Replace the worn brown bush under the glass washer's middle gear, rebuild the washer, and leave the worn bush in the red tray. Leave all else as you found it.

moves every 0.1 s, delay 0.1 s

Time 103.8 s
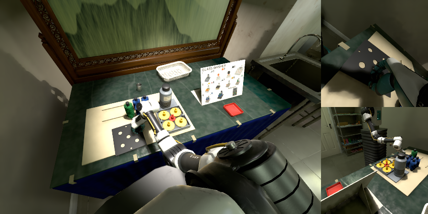C549 R462675350500600499405500468020t516530624i524567625m509562625r490543556l478541551e514623289 E468549

R501483499501501500500t499490500i499515499m498514499r500499504l501498504
R507476502501505500500t499499500i499500500m498501501r500497504l501499505
R513474505500510500500t500503500i500493500m498495501r500499505
R519478507500515500500i500492501m499495501
R522484508500519500500r500501503l500500502
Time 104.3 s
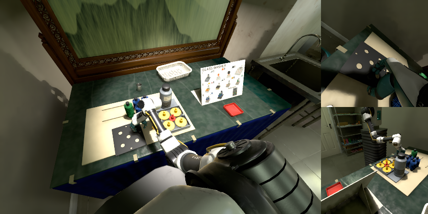C549 R465666351500600500403500476044t515518624i524577625m507576625r490540564l479539558e517624288 E469549

R524489509500521500500i500498500
R524491509500521500500r500500501
R525491509500520500500
R525492510500520500500
R525492510500520500500
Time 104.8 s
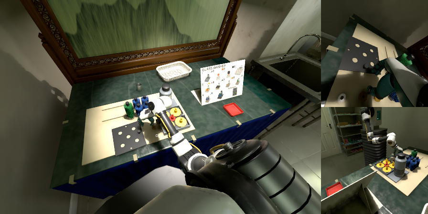C549 R477662356500600500400500509040t515519624i524574625m506575625r490540566l479539559e530626285 E468549

R524492510500521500500
R524492509500521500500
R524492510500521500500
R525492510500520499500
R525492510501520499500
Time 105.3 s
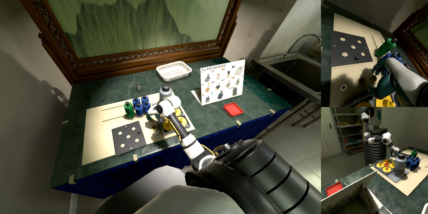C549 R488659361500600499410500543040t515519624i524574625m506575625r490540566l479539559e542627283 E468549

R524492510501521500500
R524493510500521500500
R525493510500520500500
R525495510500520499500
R525497510500520499500
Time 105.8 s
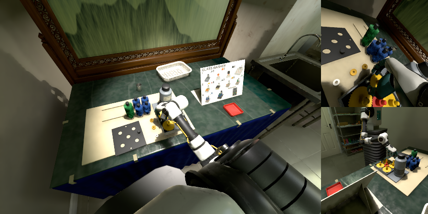C549 R501656366500600500429500571040t515519624i524574625m506575625r490540566l479539559e553625281 E468549

R525498511500520500500
R529499512501517500500
R531501512500513499500
R529501512500507499500
R523500510500503500500
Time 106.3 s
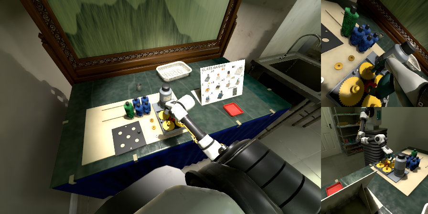C549 R514656372500600499451500587040t515519624i524574625m506575625r490540566l479539559e563621282 E469549

R513499505
hold
R499499499
hold
hold
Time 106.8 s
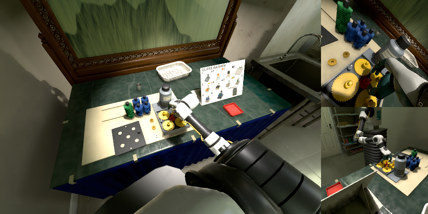C549 R519656374500600500452500588040t515519624i524574625m506575625r490540566l479539559e569618283 E468549

R500504500t500504500i500496500m500495500
R500511499
R499517499i500496500m500495500
R499520499t500503500i500497500m500497500
R499518500
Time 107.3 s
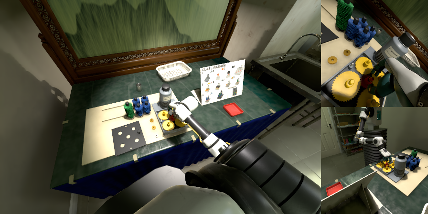C549 R519661374500600499452500588032t515523624i524570625m506569625r490540566l479539559e568619282 E468549

R500515499t500503500
R499508499t500504500i500498500m500497500
R499503499t499501500i500499500m500500501
Rt500505499i500497499m500497499r500500499
Rt500499500i500501500m500501500r499500500
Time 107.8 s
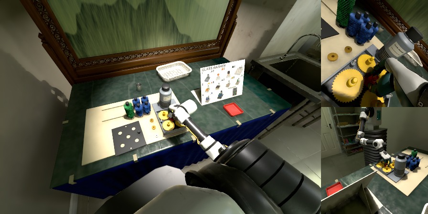C549 R519667374500600500452500588026t515526624i524567625m506567626r490540566l479539559e565621281 E468549

hold
Rt500507501i500492501m500496501r500500501
Rm500495500
Rt500504500i500495500m500494500
Ri500498499m500499499
Rt501509497i499494498m500496498r500500498l500501499
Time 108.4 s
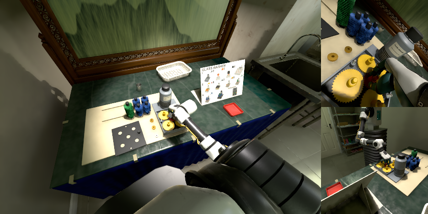C549 R519666374500600500452500588017t515531625i524562626m506562626r490540566l479539559e565621281 E468549

Rt502518494i498490497m500493497r500500497l501500498
Rt502523492i498487496m499490496l501500497
Rr500500497l501501497
Rt501514496i498490497m500494498r500500497l501500497
Rr500500497l500500498
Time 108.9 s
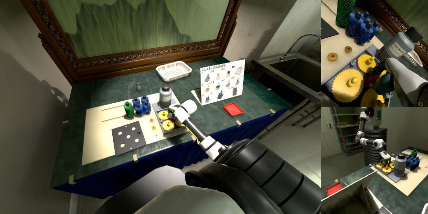C549 R519667374500600500452500588012t515534624i525560626m505561625r490540562l479540556e565621281 E468549

R500495500r500500497l500500498
R500488500i498491497r500500497l500500498
R499481500
R499477499r500501498l500501498
R494476498500499500500
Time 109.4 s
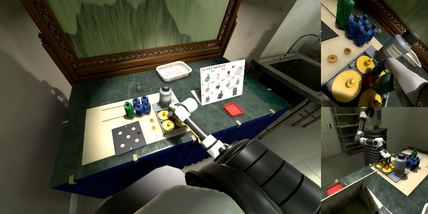C549 R519662374500600500452500588013t515533624i524560626m506561625r491540558l479539553e566620281 E468549

R486476495500496499500
R473481492500491500500r499501499l500501499
R462489489500485500500
R455496488500481500500
R453498487500480500500r500501499
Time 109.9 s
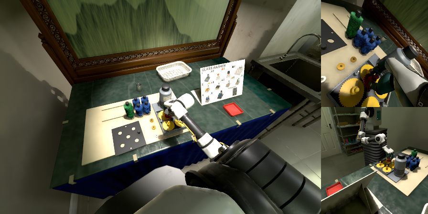C549 R509655371500600500441500581013t515533624i524560626m506561625r490541557l478541551e562621283 E468549

R453499487500480500500
R454499486500479500500
R454499486500479500500
R454499487500480500500t501515495m500493497r500501499l500501500
R457507488500484500500t501514495
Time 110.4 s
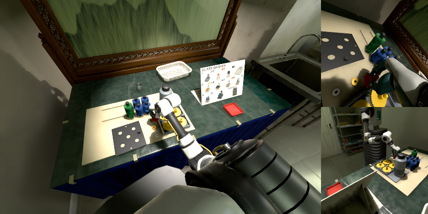C549 R487655365500600500417500556013t515533624i524560626m506561625r490542556l478541551e540627283 E468549

R462521489500490500500
R472533491500495500500
R483537493
R492531496t502516495i498490496
R497521498t502518494i497489496m500492497
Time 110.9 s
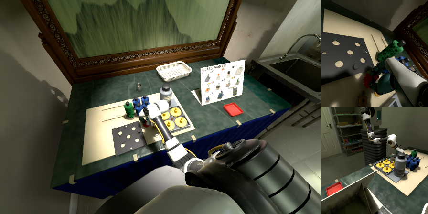C549 R473667361501600500410501544013t515533624i524560626m506561625r490543556l478542551e525628280 E469549

R499510499t502520493i497488496m500491496
R499503499t501514495i498491497m500494497
Rt501514496
hold
hold
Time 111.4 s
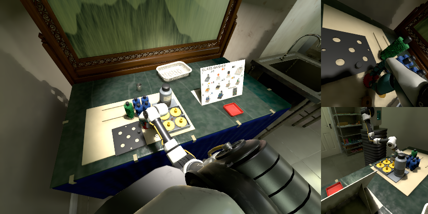C549 R472672361500600500410500545013t515533624i524560625m506561625r490543556l478542551e524628279 E468549

R500499499t501507498i499496499m500497499
Rt500500499i500501500m500500501
R500499499500499500500t500498500i500502500m500502500
Rt500496500i500504500m500504500
Rt500491500i500511499m500510499r500499502l500499501
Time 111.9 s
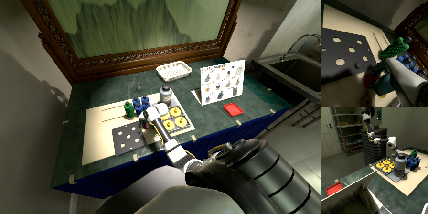C549 R472672361500600500410500544016t515531624i525562626m506563625r490543556l478542551e524628279 E468549

R500497499i500512500m500511500r500498506l501498505
R500492499500501500500i499507500m500506500r500499504l500499503
R499486499i499501500r500497504l501498505
R499477499m500499500r500499505l500500503
R499471499
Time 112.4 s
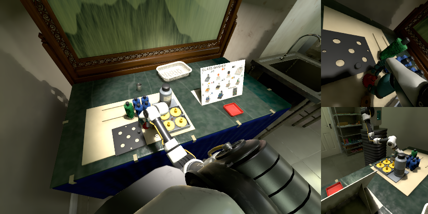C549 R472669361500600500411500545035t515522624i524572625m506572625r490540561l478540556e524628279 E468549

R500472499l500500502
R500479499r500500502
R499488499r500500501
R499494500l501500501
hold
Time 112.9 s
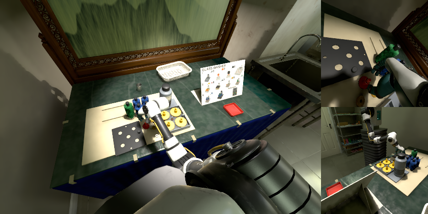C549 R472660361500600500411500545035t515522624i524572625m506572625r490540566l478540559e523627281 E468549

Rl501499501
hold
hold
hold
R500498498
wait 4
Rt500497501i500505501m500496498
Rt499486502i497516502m499484488
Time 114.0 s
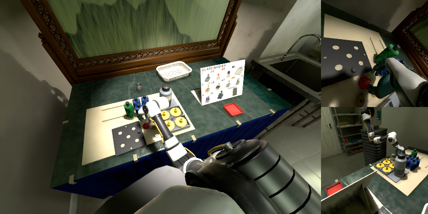C549 R473659361500600500411500545035t515522624i524572625m506572625r490540566l479539560e524627281 E468549

Rt500475501i494526501m499472468
Rt500471499i493527498m500477459
Rt500479497i494518496m501491467
Rm501499484
Rt500496499m500499494
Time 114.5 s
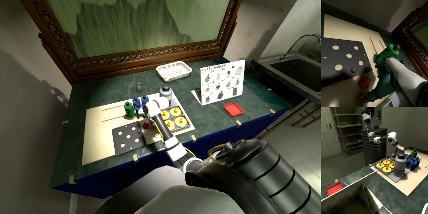C549 R473659361500600500411500545066t515492624i517603625m506543582r490540566l479539560e523627281 E468549

Ri500501500m500499496
R501499499t501510502i500494502
R507498501t500512502i500488502
R516496504t500513500
R530494508t500509497i500489497
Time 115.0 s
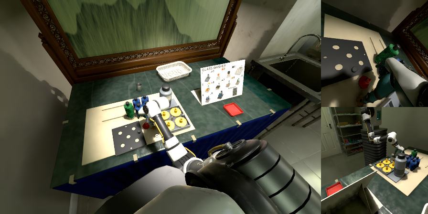C549 R473659361500600500410500545060t515496625i515600626m506543575r490540566l479539560e525627281 E468549

R542493511t500509491i500490491
R549492513500501500500t501512483i500488484
R549491514500504500500t501510485i501489485
R540492511500509500500t500512490i501490491
R529494508500515500500t500511497i501490497
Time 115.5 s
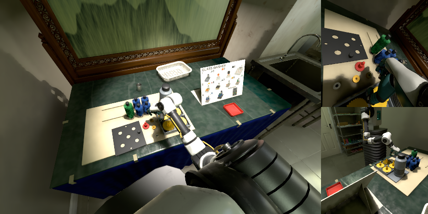C549 R492657366500600500411500546032t516514610i516579611m506543575r490540566l479539560e546625287 E468549

R522496505500519500500t501510499i501494499
R521496505501520500500t501502500i501495500
R522497506501520500500i500496500
R522498506500520500500t500498500i500497500
R522498506500520500500t500502500
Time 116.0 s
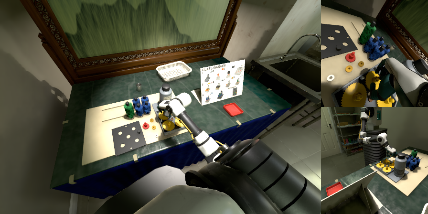C549 R505655370500600500428500570017t517524607i517569608m506543575r490540566l479539560e559622285 E469549

R521498506500520500500t500501499i501498499
R521500506500520499500t500506498i501493498m500500498r500501498l500501498
R520502506500519499500t500502499i500497499m500500499r500501500l500501500
R517508504500518500500t501508498i501494498m500500497r500501498l500500498
R514514503500516500500t500499501i499504501m500500501r500500501l500499501
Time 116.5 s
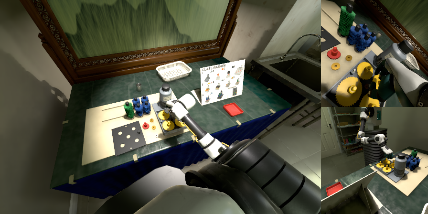C549 R515655373500600500455500589011t517527605i518563606m506543573r490540565l479540558e564621282 E468549

R509518502500510500500
R504517501501504499500
R501511500
R500505499
hold
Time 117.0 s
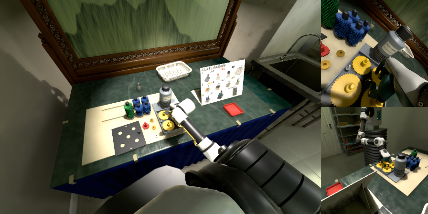C549 R520663374500600500468500595013t517527606i517567607m506543574r490540566l479539559e562622279 E468549

hold
hold
R499505500
R499513500
R499521500
R499524500500500500500
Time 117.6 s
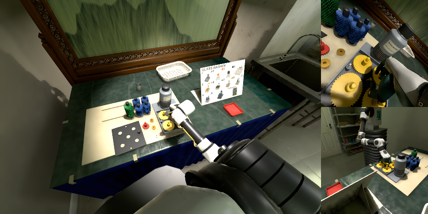C549 R520666374500600500468500595013t517527606i517567607m506543574r490540566l479539559e561623279 E468549

R499522500
R499518500
R499513499
R499509499
R500504499
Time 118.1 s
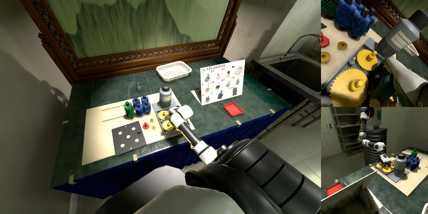C549 R520676375500600500468500595013t517527606i517567607m506543574r490540566l479539559e557625277 E468549

hold
hold
R501502499m500501500
Rt499501500
Rt499505500i500496500
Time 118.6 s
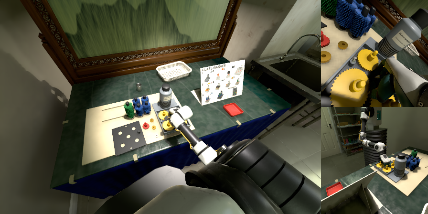C549 R520676375500600500468500595014t518526606i517567607m506543574r490540566l479539559e557625278 E468549

hold
Ri501495500
Rt499503500i500495500
Ri500495500
Rt499502500i500495500
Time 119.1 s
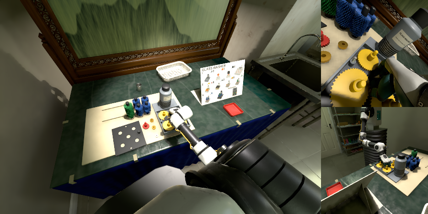C549 R520676375500600500468500595007t518531606i518562608m506544574r490540566l479539559e557625278 E468549

Rt499501499i500498499
R501502498t500505497i501495497m500500497r500500497l500501498
Rt500508496i501493496l501500497
Rm500500497r500500497l501501497
R500502499m500500497r500500497l501501497
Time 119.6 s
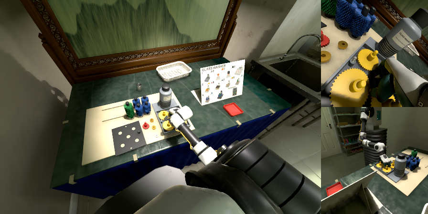C549 R520677375500600500468500595007t518531607i518561608m506544572r490540564l479539558e557625277 E468549

Rm500500497r500500497
Rm500500497r500500497l500500498
Rt500507496m500500497r500500497l500500498
R501499499
R501493499m500500497r500501498l500501498
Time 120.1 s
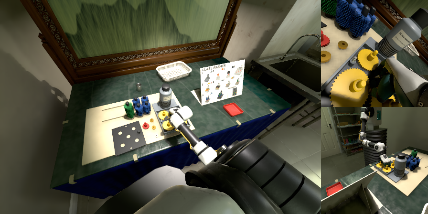C549 R520677375500600500468500595007t518531607i518561608m506544568r491540559l479540554e557625278 E468549

R500487499
R500482499m500500497r499501498l500501498
R500480499t499505497i501493496m500501498
R500480499t499502498i501495497m500501498r499501499l500501499
R500479499t499503498r500502499
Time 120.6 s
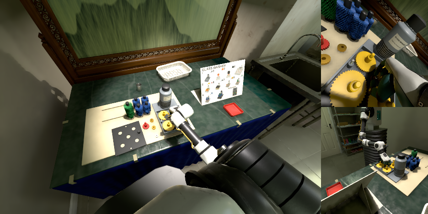C549 R520671375500600500468500595007t519531606i518561608m506544564r490541557l478541551e559624278 E468549

R499477499t499501499i501496498
R504474499500501500500m500500501r500501500l500500501
R514471500500504500500r500500501
R527475501500509500500
R538485502500514500500
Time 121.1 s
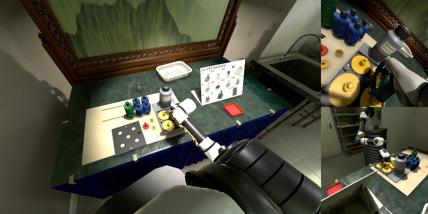C549 R522660375500600501470500595007t518531606i518561608m506545563r490543556l478542551e565621280 E468549

R544494502500518500500
R545498502500520500500
R545498502500521500500
R545498502500521500500
R546498502500521500500
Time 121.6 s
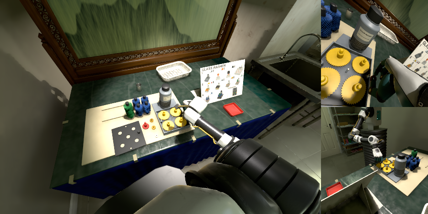C549 R542657376500600500498500600007t518531606i518561608m506545564r490543557l478542552e583608281 E468549

R546499502500521500500
R545498503500521500500
R543498503500520500500
R537498502500517499500
R529498501500513499500
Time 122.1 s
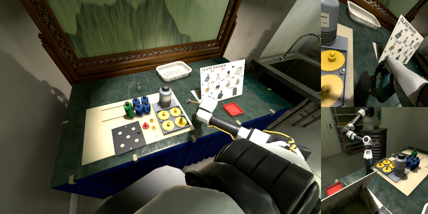C549 R564657377499600500532500595007t518531606i518561608m506545564r490543557l478542552e597592284 E468549

R518498500500508499500
R508498500500504500500
hold
hold
hold
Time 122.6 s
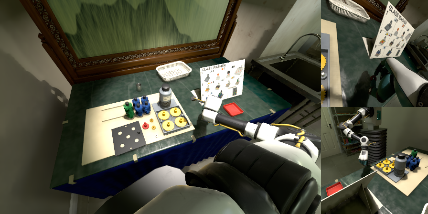C549 R572657377500600501544500590007t518531606i518561608m506545564r490543557l478542552e600585286 E468549

B500499500
B499495500
B498490500
B496485500
B495479500
B494474500
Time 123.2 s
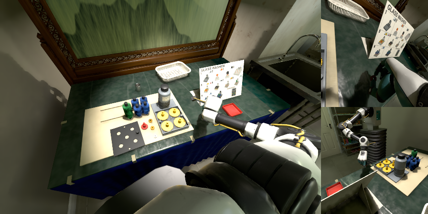C549 R573656377500600500544500590007t518531606i518561608m506545564r490543557l478542552e601585286 E469549

B493470501
B492467501
B492463500
B491460500
B490459500
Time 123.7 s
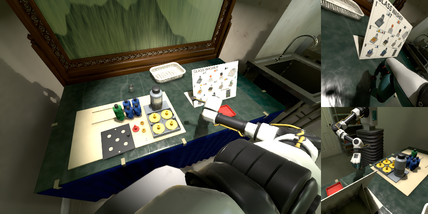C549 R573657377500600501544500590007t518531606i518561608m506545564r490543557l478542552e601585286 E469549

B490457501
B490456501
B490456500
B490457500
B491458500
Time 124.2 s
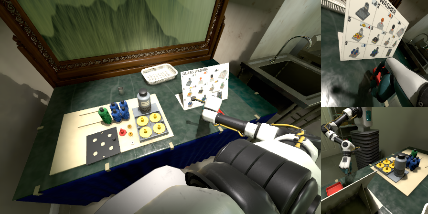C549 R572657377500600501544500590007t518531606i518561608m506545564r490543557l478542552e600585286 E469549

B491460501
B492464501
B492467500
B493471500
B494474500
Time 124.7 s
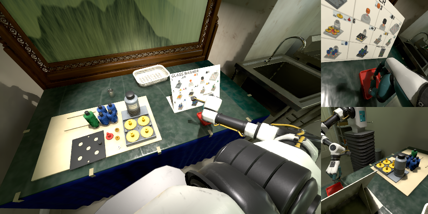C549 R572657377500600500544500590007t518531606i518561608m506545564r490543557l478542552e599585286 E468549

B495479500
B496485500
B498490500
hold
hold
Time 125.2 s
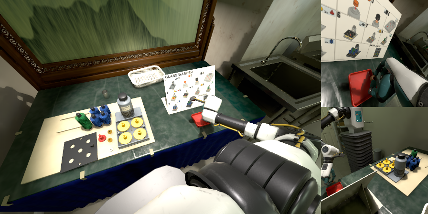C549 R571657377500600501544500590007t518531606i518561608m506545564r490543557l478542552e599585286 E468549

hold
hold
hold
R501505500
R501513499
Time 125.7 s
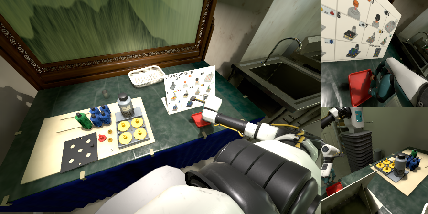C549 R572657377500600501544500590007t518531606i518561608m506545564r490543557l478542552e600585286 E469549

R502523497
R503530497
R504536497
R503537498
R501534498t500501498m500499501
